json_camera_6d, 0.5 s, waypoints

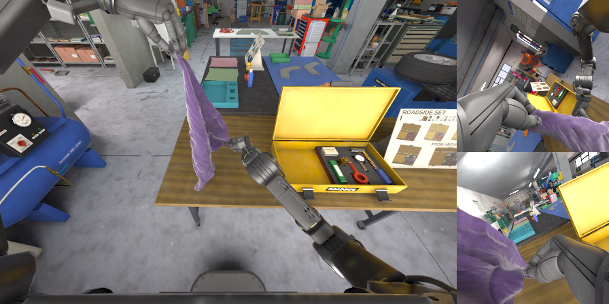R 5 -35 576, -77 -8 63, 54 -61 58, 0, tips 13 35 104, 15 42 105, 5 38 106, -11 39 102, -23 39 92. L -107 -210 326, 34 43 84, -94 10 32, 0, tips 11 -32 105, 15 -41 105, 5 -39 106, -10 -39 103, -23 -40 92. Base. Head 0 48. Camera 1422, 0 -67 -74
{"right": {"position": [0.005, -0.035, 0.576], "rotation": [-0.345, -0.788, -0.510, 0.539, -0.611, 0.580], "gripper": 0.000, "thumb": [0.013, 0.035, 0.104], "index": [0.015, 0.042, 0.105], "middle": [0.005, 0.038, 0.106], "ring": [-0.011, 0.039, 0.102], "little": [-0.023, 0.039, 0.092]}, "left": {"position": [-0.107, -0.210, 0.326], "rotation": [-0.055, 0.897, -0.440, -0.940, 0.102, 0.324], "gripper": 0.000, "thumb": [0.011, -0.032, 0.105], "index": [0.015, -0.041, 0.105], "middle": [0.005, -0.039, 0.106], "ring": [-0.010, -0.039, 0.103], "little": [-0.023, -0.040, 0.092]}, "base": [0.000, 0.000, 0.000], "head": [-0.001, 0.830]}

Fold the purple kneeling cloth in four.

{"right": {"position": [0.056, -0.057, 0.498], "rotation": [-0.660, -0.637, -0.399, 0.365, -0.736, 0.570], "gripper": 0.000, "thumb": [0.015, 0.053, 0.096], "index": [0.017, 0.031, 0.100], "middle": [0.004, 0.033, 0.103], "ring": [-0.011, 0.039, 0.102], "little": [-0.023, 0.039, 0.092]}, "left": {"position": [-0.140, -0.171, 0.338], "rotation": [0.041, 0.913, -0.407, -0.892, 0.217, 0.397], "gripper": 0.000, "thumb": [0.015, -0.054, 0.096], "index": [0.016, -0.030, 0.101], "middle": [0.004, -0.033, 0.103], "ring": [-0.010, -0.039, 0.102], "little": [-0.023, -0.040, 0.092]}, "base": [0.000, 0.000, 0.000], "head": [-0.001, 0.830]}
